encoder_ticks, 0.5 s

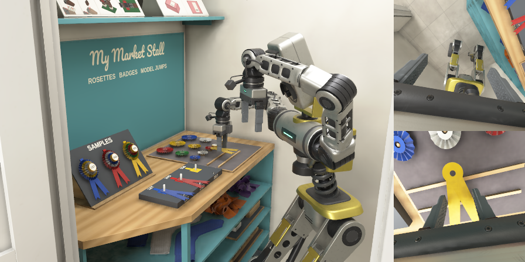R joints 84 111 -77 132 -84 93 63, 238 -421 925, 1 0 -100, -67 -74 0, 47. L joints 154 34 -110 100 144 -101 61, 313 135 1192, 0 0 -100, 0 -100 0, 110. Torso joints 346. Base. Camera 789 1346 1533, -23 -93 -27, -97 24 0
3001,3312,1167,3549,1093,3109,2769,47,3803,2437,793,3180,3681,896,2743,110,346,0,0,2048

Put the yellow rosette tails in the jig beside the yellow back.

2993,3034,1256,3534,1120,3190,3035,45,3802,2437,793,3180,3681,896,2743,110,346,0,0,2048
